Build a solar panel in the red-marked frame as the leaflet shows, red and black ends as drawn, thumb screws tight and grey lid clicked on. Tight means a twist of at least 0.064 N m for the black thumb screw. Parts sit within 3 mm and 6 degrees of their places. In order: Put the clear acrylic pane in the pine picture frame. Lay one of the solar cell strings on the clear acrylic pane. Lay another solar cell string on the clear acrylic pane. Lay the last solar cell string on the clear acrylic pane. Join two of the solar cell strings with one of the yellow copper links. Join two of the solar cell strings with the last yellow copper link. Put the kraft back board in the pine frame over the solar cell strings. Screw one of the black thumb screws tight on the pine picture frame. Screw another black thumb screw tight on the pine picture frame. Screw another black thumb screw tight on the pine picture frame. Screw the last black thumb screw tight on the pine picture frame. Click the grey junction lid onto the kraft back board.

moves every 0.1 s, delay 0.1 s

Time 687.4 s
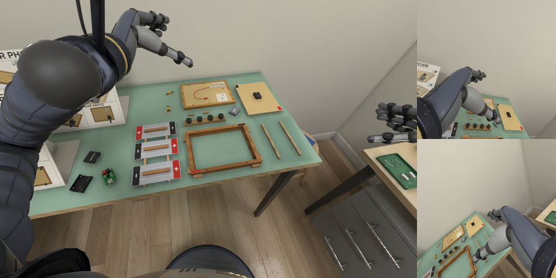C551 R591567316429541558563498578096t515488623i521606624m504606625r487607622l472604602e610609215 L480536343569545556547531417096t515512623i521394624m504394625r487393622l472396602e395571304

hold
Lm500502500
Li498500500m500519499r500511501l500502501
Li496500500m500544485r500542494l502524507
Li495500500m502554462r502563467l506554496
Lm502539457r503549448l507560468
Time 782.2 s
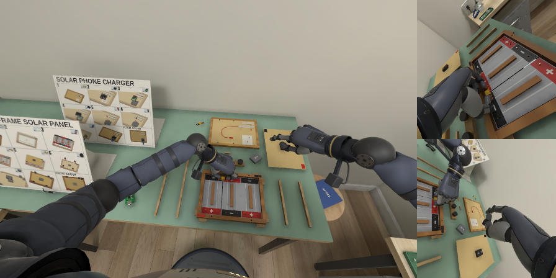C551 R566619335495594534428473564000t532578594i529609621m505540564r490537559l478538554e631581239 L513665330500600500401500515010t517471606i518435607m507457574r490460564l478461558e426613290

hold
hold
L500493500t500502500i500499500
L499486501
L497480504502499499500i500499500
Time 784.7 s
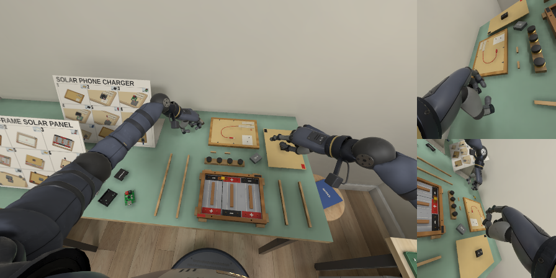C551 R566619335495594534428473564000t532578594i529609621m505540564r490537559l478538554e630581238 L479652382500600501410501457012t517473606i517434608m507457574r490460566l478461559e422599303

L499500501
hold
hold
B504500499
B517500497
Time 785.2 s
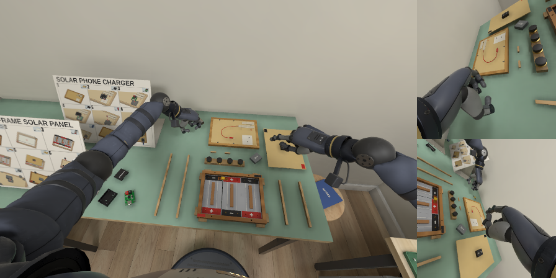C551 R566619335495594534428473564000t532578594i529609621m505540564r490537559l478538554e631581239 L478652383500600500410500456012t517473606i517434608m507457574r490460566l478461559e423598304

B533500494
B544500491
B547500490
B542500491
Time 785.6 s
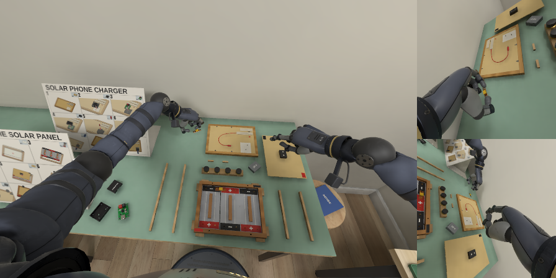C551 R566619335495594534428473564000t532578594i529609621m505540564r490537559l478538554e630581236 L478652383500600500410500456012t517473606i517434608m507457574r490460566l478461559e422599301

B530500494
B513500497
hold
hold
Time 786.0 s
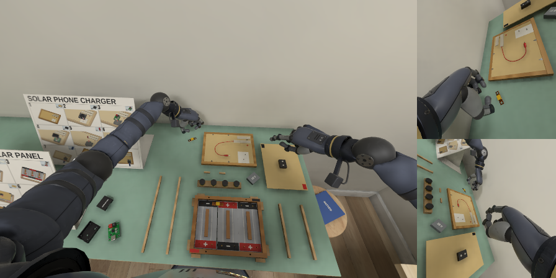C552 R566620335495594533428473564000t532578594i529609621m505540564r490537559l478538554e630581237 L478653382500600500410500456012t517473606i517434608m507457574r490460566l478461559e422598302

hold
hold
hold
hold
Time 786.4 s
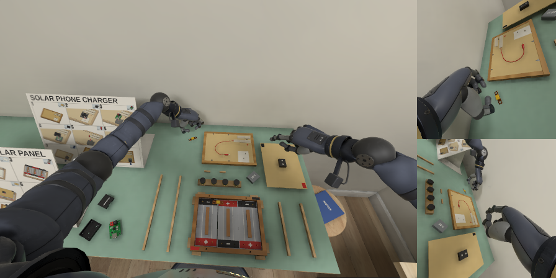C551 R566619335495594534428473564000t532578594i529609621m505540564r490537559l478538554e631581238 L478652383500600500410500456012t517473606i517434608m507457574r490460566l478461559e422598303

hold
hold
hold
L500509501
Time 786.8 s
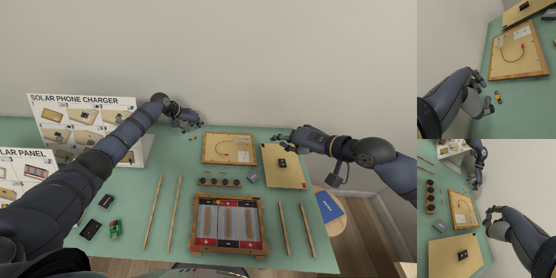C551 R566619335495594534428473564000t532578594i529609621m505540564r490537559l478538554e631581239 L478652383500600500410500456012t517473606i517434608m507457574r490460566l478461559e423599304

L499518500
L499526499
L499528500
L499525500
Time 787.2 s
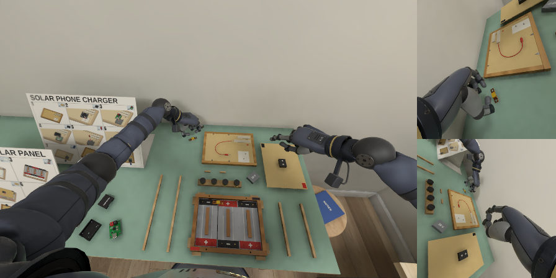C551 R566619335495594534428473564000t532578594i529609621m505540564r490537559l478538554e631581239 L478660383500600500410500456012t517473606i517434608m507457574r490460566l478461559e425600303

L499519500
L500513500
L500508500
hold
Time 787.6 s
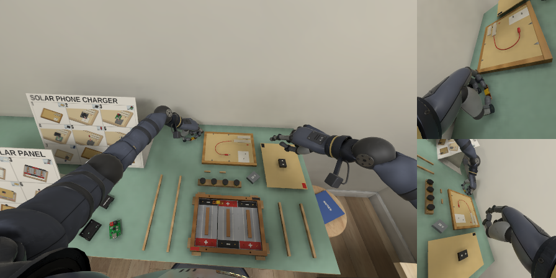C551 R566619335495594534428473564000t532578594i529609621m505540564r490537559l478538554e631581239 L478668383500600500410501456012t517473606i518434607m507457574r490460566l478461559e429601303

hold
hold
Lt500496500i500503501
Lt500495500i500504501
hold
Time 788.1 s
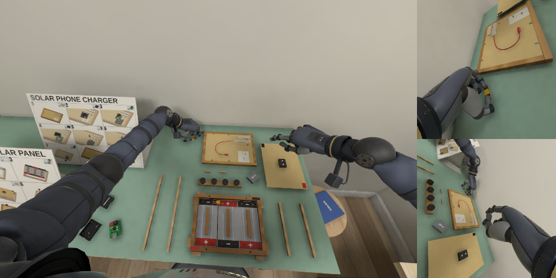C551 R566619335495594534428473564000t532578594i529609621m505540564r490537559l478538554e631581239 L478668383500600500410501456009t517471606i518436607m507457574r490460566l478461559e429601303

Li500504500
Lt500501500i500504500
Li500501500
Lt500499499i500501499m500500499r500500498l500500499
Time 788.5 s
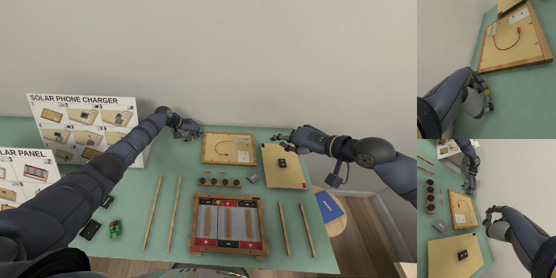C551 R566619335495594534428473564000t532578594i529609621m505540564r490537559l478538554e631581239 L478668383501600500410501456005t517469606i518440607m507457574r490460566l478461559e429601303

Lt501495498i501504498m500500497r500500497l501500497
Lt501495498r500500497
Lt501495498i501505499m500500497r500500497l501499497
Lm500500497r500500497
Lt500495498m500500497r500500497l500500498
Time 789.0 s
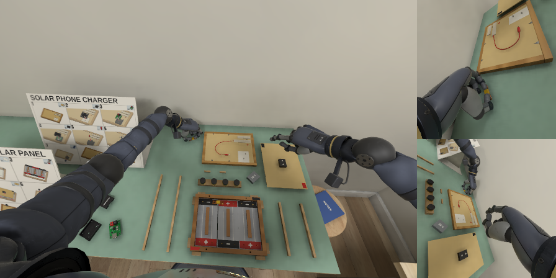C551 R566619335495594534428473564000t532578594i529609621m505540564r490537559l478538554e631581239 L478668383500600500410501456003t518467605i519441606m507457570r490460563l479460556e429601303

Lm500500497r500500497l500500498
Lm500500497l500500498
Lm500500497r500499497l500499498
hold
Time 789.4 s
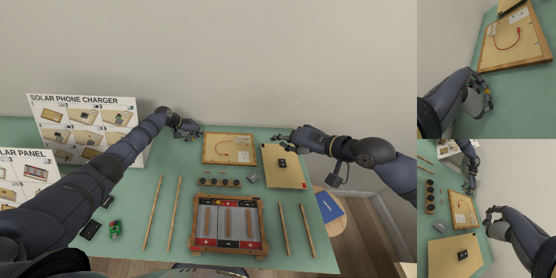C551 R566619335495594534428473564000t532578594i529609621m505540564r490537559l478538554e630581239 L478668383500600500410501456002t518466606i519441607m507457566r490460559l479460553e429601303

Lm500499498l500499498
Lr499499499
L500499500
L500497500
L500493500t500496498i501506497m500499499r500498499
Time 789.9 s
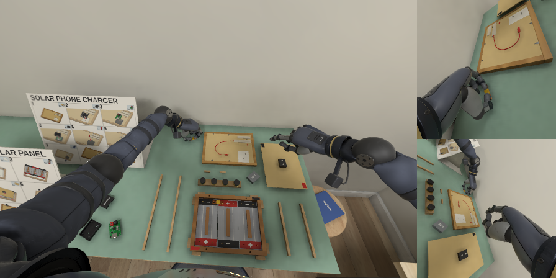C551 R566619335495594534428473564000t532578594i529609621m505540564r490537559l478538554e630581239 L478668383500600500410500456002t518466606i519441607m507456564r490459556l478459551e429601303

L500488499
L502481497500501500500
L505476492500502500500
L513479478500504500500
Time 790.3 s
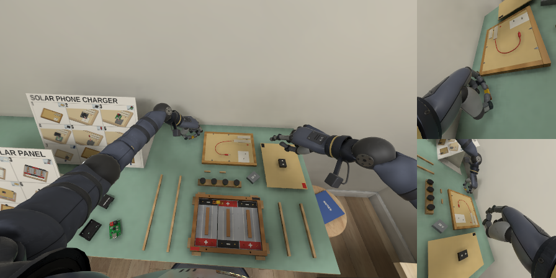C551 R566619335495594534428473564000t532578594i529609621m505540564r490537559l478538554e630581239 L478663382500600500410500457003t518466606i519441607m507455563r490457556l478459551e426601303

L520487464500507500500
L524494457499509500500
L526497457499509500500
L526498457499509500500
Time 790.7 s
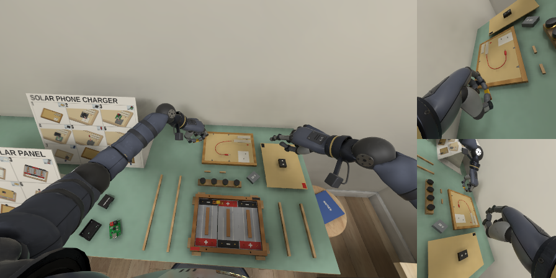C551 R566619335495594534428473564000t532578594i529609621m505540564r490537559l478538554e631581239 L486656369500600500406500465003t518466606i519441607m507455563r490457556l478459551e420605297

L526498456499509500500e494507489
L525497457500509500500
L526497457500509500500
L526498456499508500500
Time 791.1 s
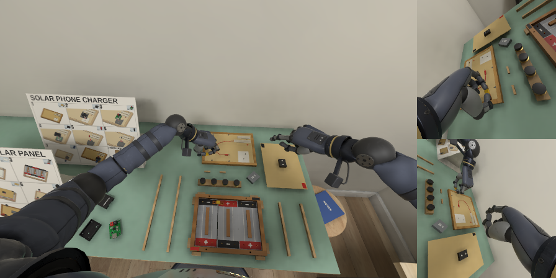C551 R566619335495594534428473564000t532578594i529609621m505540564r490537559l478538554e630581238 L497655350500600500402500478003t518466606i519441607m507455563r490457556l478459551e418609292

L526498456499508499500
L526497457499509499500t500495498i501507496
L526497457500509500500
L525498457500509500500
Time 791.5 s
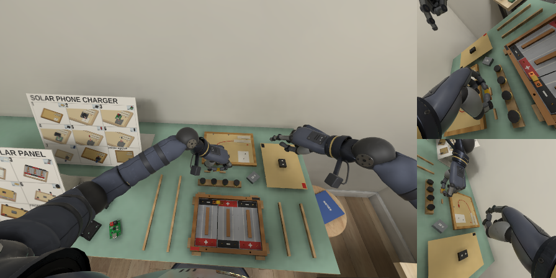C551 R566619335495594534428473564000t532578594i529609621m505540564r490537559l478538554e630581239 L509654332500600500400500491003t518466606i519442607m507455563r490457556l478459551e419612288

L525498456499509500500
L526497457499509500500
L526497457500509500500
L525498456500509500500
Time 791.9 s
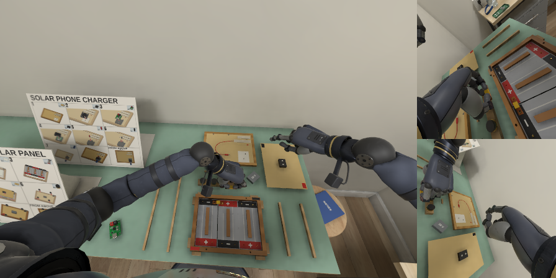C551 R566619335495594534428473564000t532578594i529609621m505540564r490537559l478538554e631581239 L520653313500600500400500504003t518466606i519442607m507455563r490457556l478459551e425616286

L525497458500508500500
L520498466500506500500
L514499475499505499500
L509499483499504499500
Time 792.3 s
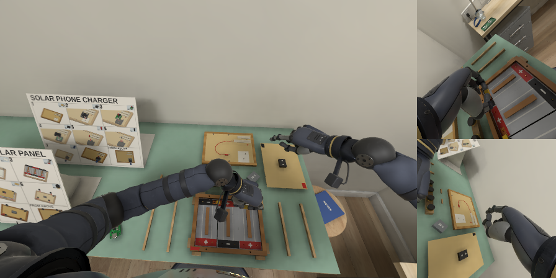C551 R566619335495594534428473564000t532578594i529609621m505540564r490537559l478538554e630581239 L531652294500600500401500517003t518466606i519442607m507455563r490457556l478459551e433619283

L506499490
L503499495500501500500
hold
hold
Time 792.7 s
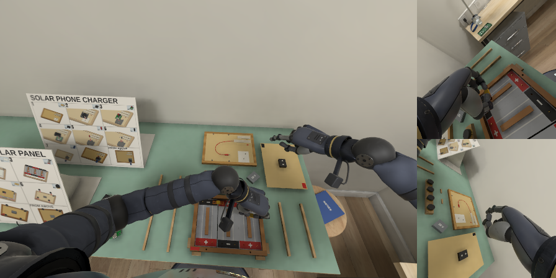C551 R566619335495594534428473564000t532578594i529609621m505540564r490537559l478538554e631581239 L534652290500600499402500520003t518466606i519442607m507455563r490457556l478459551e435620282

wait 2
B499500501
B490500506
L500500500 B475500515
B462499525
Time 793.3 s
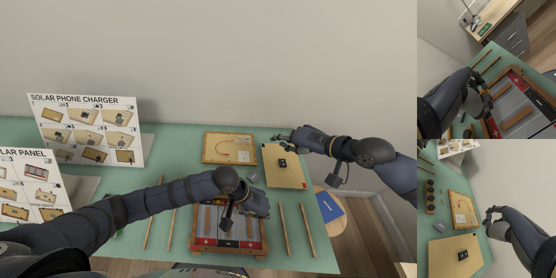C552 R566620335495594533428473564000t532578594i529609621m505540564r490537559l478538554e630581237 L534652290500600499402500520003t518466606i519442607m507455563r490457556l478459551e435620281

R498496494 B455499530
B457499527
B468499520
B485500510
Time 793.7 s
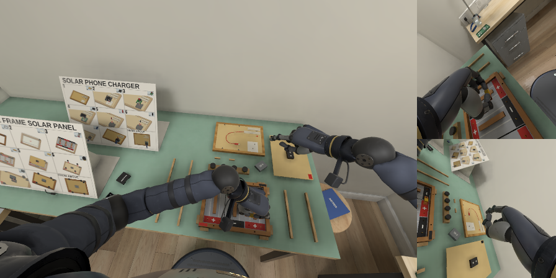C551 R566619336495594534428473564000t532578594i529609621m505540564r490537559l478538554e631581240 L534652291501600500402501520003t518466606i519442607m507455563r490457556l478459551e436620284

hold
hold
R500501501
hold
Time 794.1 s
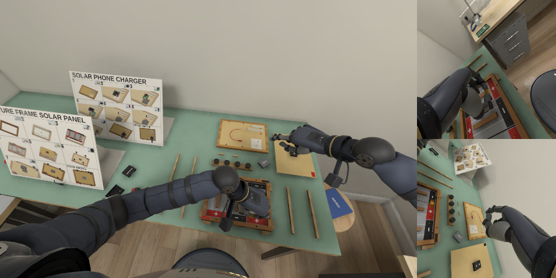C551 R566620335495594534428473564000t532578594i529609621m505540564r490537559l478538554e630581238 L534652290500600499402500520003t518466606i519442607m507455563r490457556l478459551e434620281

hold
hold
hold
hold
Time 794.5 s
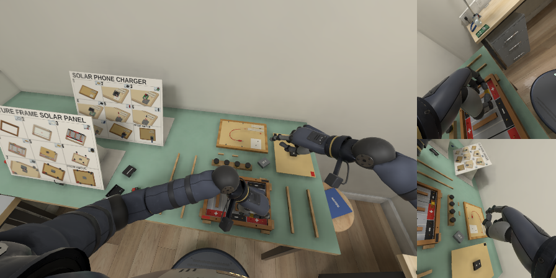C551 R566619335495594534428473564000t532578594i529609621m505540564r490537559l478538554e631581239 L534652290500600500402500520003t518466606i519442607m507455563r490457556l478459551e435620283

hold
L497507500500499500500
L494515501501497500500
L494519501
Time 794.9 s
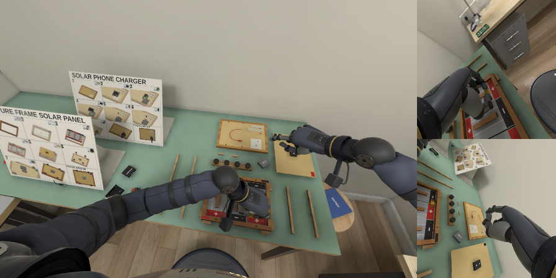C551 R566619335495594534428473564000t532578594i529609621m505540564r490537559l478538554e630581239 L534653290500600499402500519003t518466606i519442607m507455563r490457556l478459551e434620282

L496517501500499500500
L498512501500499500500
L500508500
L500504499
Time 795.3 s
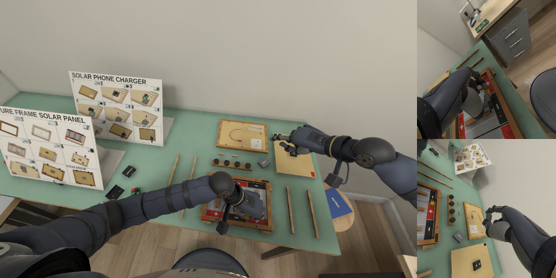C551 R566619335495594534428473564000t532578594i529609621m505540564r490537559l478538554e631581238 L532660291500600500401500517003t518466606i519442607m507455563r490457556l478459551e432621279

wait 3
L500500500
hold
hold
L502504500500499499500
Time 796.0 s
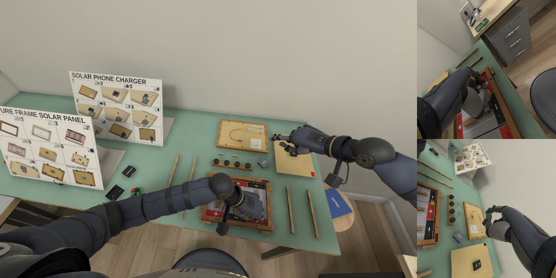C551 R566619335495594534428473564000t532578594i529609621m505540564r490537559l478538554e630581239 L532661291500600500401500516003t518466606i519442607m507455563r490457556l478459551e432621279

L503508500
L502508500500499500500
L501505500
L500504500
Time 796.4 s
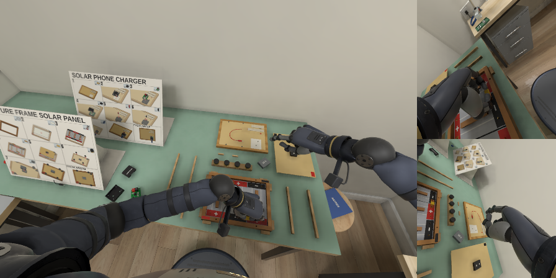C551 R566619335495594534428473564000t532578594i529609621m505540564r490537559l478538554e630581239 L533663291501600500401501515003t518466606i519442607m507455563r490457556l478459551e432622278

L500503500
L500503500
L500502500
L500502500
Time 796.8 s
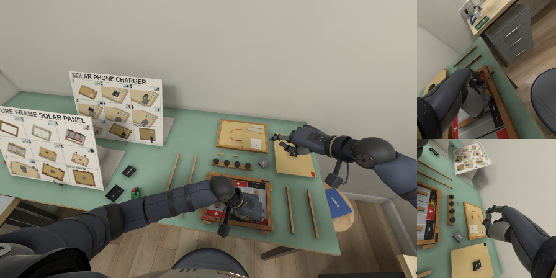C551 R566619335495594534428473564000t532578594i529609621m505540564r490537559l478538554e630581239 L533665291501600500401501515003t518466606i519442607m507455563r490457556l478459551e433622277

hold
hold
L500500500
L500499500
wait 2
Lt500498499i501504498
Lt500500499i500501500
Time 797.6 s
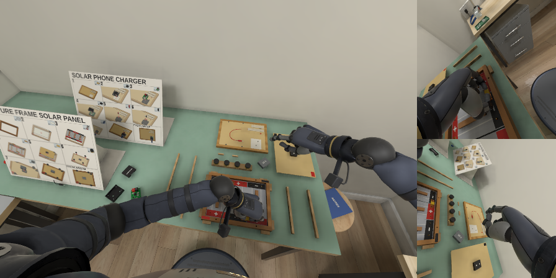C551 R566619335495594534428473564000t532578594i529609621m505540564r490537559l478538554e630581239 L533665291501600500401501515003t518466606i519442607m507455563r490457556l478459551e433622277

L500499500t500502500i500498500
Lt500503501i499497500
Lt500505500i499494500m500500501r500501501l500500501
Lt500503500m500501505r500502504l500501503
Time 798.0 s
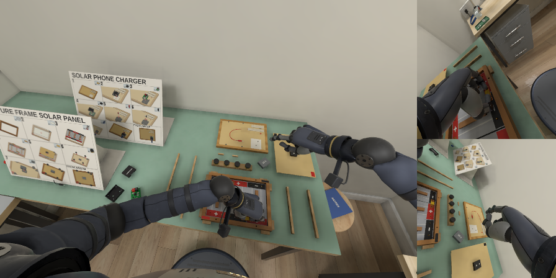C551 R566619335495594534428473564000t532578594i529609621m505540564r490537559l478538554e630581239 L533665291501600500401501515007t518469607i518439607m507455563r490457556l478459551e432622277

Lm500502507r500501503
Lm500502508r500501506l501502505
Lm500500506l500500503
Lr500500504l500500503
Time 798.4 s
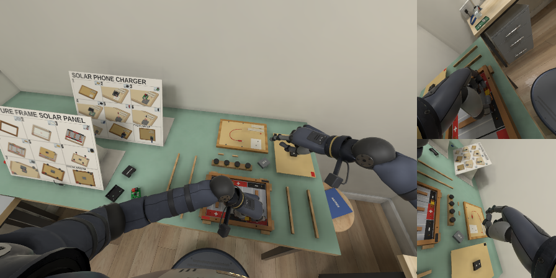C551 R566619335495594534428473564000t532578594i529609621m505540564r490537559l478538554e630581239 L533665291501600500401501515010t518471606i518436607m507457571r490459562l478460556e433622277

Lm500500502r500500502l500500502
Lr500500502
Ll501500501
Lr500501501l501500501
Lr500501501
Rt500499502 Ll500501501
Rt499486516i499499501m500499512
Rt494458529i497498502m500511540r500501501l500500501
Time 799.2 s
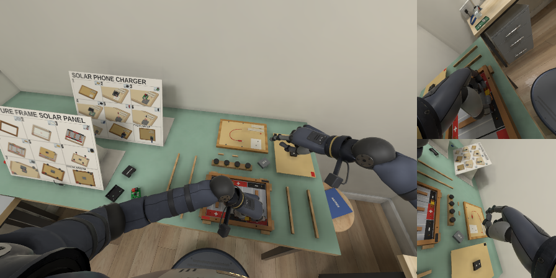C551 R566619335495594534428473564000t532577595i529609621m505540564r490537559l478538554e630581239 L533665291501600500401501515010t518471606i518435607m507457574r490460566l479461559e433622277

Rt489432528i495496503m500541556r500502505l501500503
Rt486431513i496497502m501564544r500501504
Rt488451500m501554518r500500503
Rt493475495r500500502l500500501
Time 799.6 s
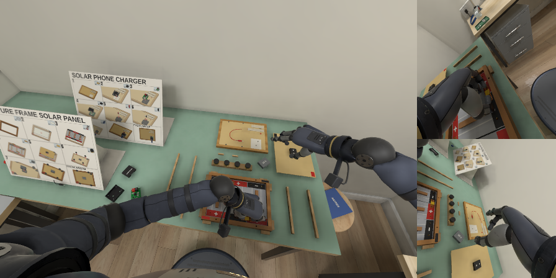C551 R566619335495594534428473564064t522513628i524607624m505577624r490539563l479538557e630581239 L533665291501600500401501515010t518471606i518435607m507457574r490460566l479461559e433622277

Rt497490497m501509499l501501501
Rr500501501l501501501
Rr500501501
Rt500509501i500491501m500494500r500501502l500501501 L500498500
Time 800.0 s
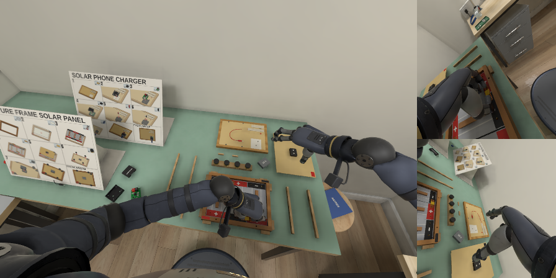C551 R566619335495594534428473564096t515488623i524606624m507606625r490539565l479538558e630581239 L533665291501600500401501515010t518471606i518435607m507457574r490460566l479461559e433622277

Rt500517501i500485501m500488500 L499492500
R501501501t500515501i500487500m500488500 L499484501
R504504504499497499500t500513500i500489500m500488500 L496477503500499500500
R508508507497495499500t500514500i500488500m500488500 L490472507501497499500
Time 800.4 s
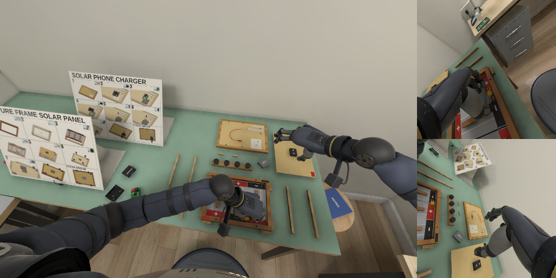C551 R566620335495594534428473564075t515503624i523591625m507595625r490540566l479539559e630581239 L533661291501600500401501515010t518471606i518435607m507457574r490460566l479461559e432622278

R511511511496493498500t500514500i500487500m500488500 L476473516502494498500
R513513513495492497500t500505500i500489500m500488500 L464476524503492497500
R513513514495491498500t500502500i500495500m500495500 L459479527503490497500
R513513513495491498500t500502500i500498500m500495500 L458482528504489497500
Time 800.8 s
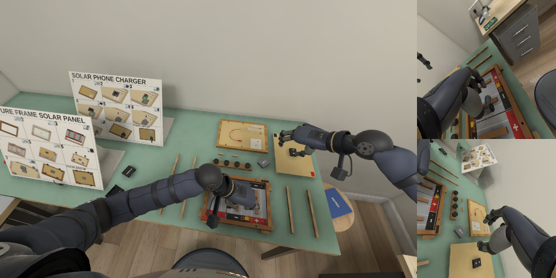C551 R571624340495596528421479558046t515517624i523577625m507580625r490540566l479539559e629583243 L523650297504600504400503507010t518471606i518435607m507457574r490460566l479461559e422619280

R514513513496491498500i500499500m500497500 L458483529504489497500
R514513513496491497500t500505499i500496499m500496499r500501499 L458483528504490497500
R514514513495491497500t500501500i500499500m500499500r500501500 L458483528504490497500
R513513513495491497500i500501500 L457483529504489497500
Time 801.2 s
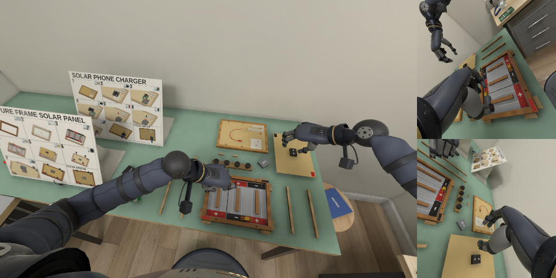C551 R577631346494598520412486546038t515520624i523572625m507574625r490540566l479539559e624587254 L502641311508599511401509489010t518471606i518435607m507457574r490460566l479461559e401611276

R513513513495492498500 L457483529504489496500
R514513513495492498500 L458483528504490496500
R514514513495491497500 L459482528504490497500e471479487
R514513513496491497500 L458483529503489497500e474479487
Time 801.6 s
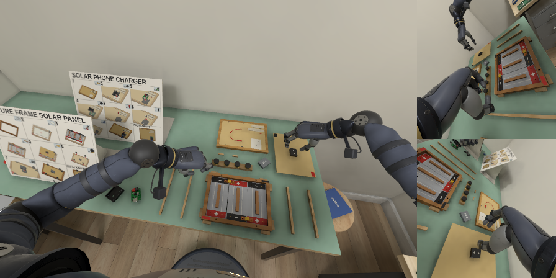C551 R583636351495599512407491537040t515519624i523574625m507574625r490541566l479539559e620589261 L486634323511598518404515476010t518471606i518435607m507457574r490460566l479461559e389604272

R514514513496491497500 L458483529504489497500
R514514514495492497500 L458483529504490497500
R513514514495492497500 L458483528504490497500
R512514512496492497500 L460484527504490497500
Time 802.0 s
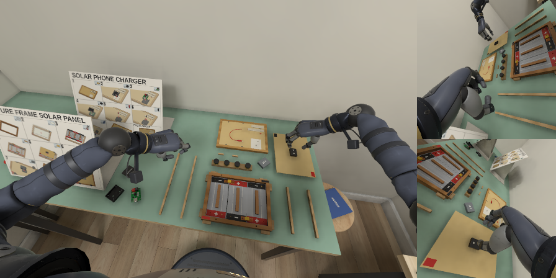C551 R589642356498600505403496524040t515519624i523574625m507574625r490541566l479539559e613589274 L468626335512596525410521462010t518471606i518435607m507457574r490460566l479461559e378594266

R508514508497494498500 L469487521503492497500
R505512504498497499500 L478491515502494498500
R503509501 L486495510501496499500
R501506500 L492496506501497500500
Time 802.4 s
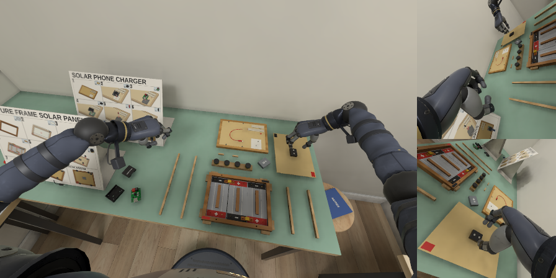C551 R592648360499600500401500515040t515519624i523574625m507574625r490541566l479539559e605586284 L454621345513594531416527453010t518471606i518435607m507457574r490460566l479461559e372585263

R500503500 L496498502
hold
hold
R500509500 L500500500
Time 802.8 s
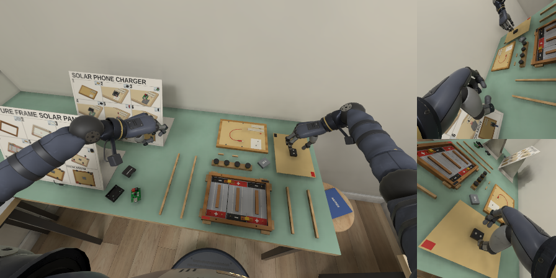C551 R593650360500600500401500515040t515519624i523574625m507574625r490541566l479539559e604587285 L452620346512594532417527451010t518471606i518435607m507457574r490460566l479461559e371584262

R500517500
R499519500
R500517500501500500500
R500513500
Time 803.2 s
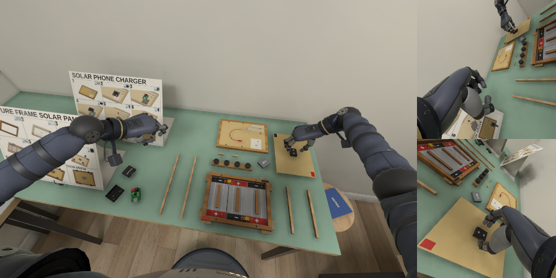C551 R592656360500600500401500515040t515519624i523574625m507574625r490541566l479539559e601588287 L452620346512594532417527451010t518471606i518435607m507457574r490460566l479461559e371584262

R500508500
R500503500
hold
hold
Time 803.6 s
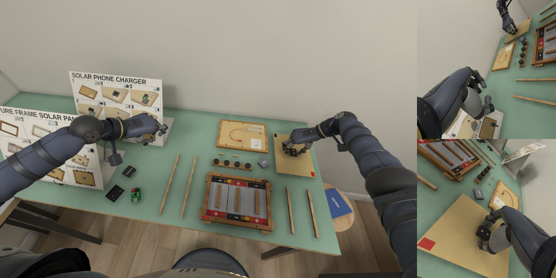C551 R593660360500600501401500515040t515519624i523574625m507574625r490541566l479539559e599589288 L452620347512594532417527451010t518471606i518435607m507457574r490460566l479461559e372584262

hold
R500501500t500504500i500497500m500496500
R500502500t500505500i500496500m500495500
Rt500505500i500496500m500495500
Rt500505500i500496500m500495500
Rt500506500i500496500m500495500
